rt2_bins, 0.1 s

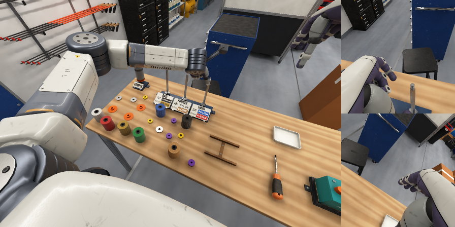R 611 -135 455, 0 0 -100, 100 0 0, 96, tips 15 -12 123, 21 106 124, 4 106 125, -13 107 122, -28 104 102. L 687 113 235, 29 -39 -88, -81 -59 0, 37, tips 15 -9 119, 15 -80 113, 7 -43 74, -10 -40 66, -21 -39 60. Base. Head 25 51. Camera 119 32 645, 57 27 -78, 43 -90 0

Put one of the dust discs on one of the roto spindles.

0 128 128 128 128 128 128 0 128 128 128 128 128 128 128 128 128 128 128 128 128 128 128 115 133 127 129 128 129 183 128 126 128 128 128 128 128 128 128 128 128 128 128 128 128 128 128 128 128 128
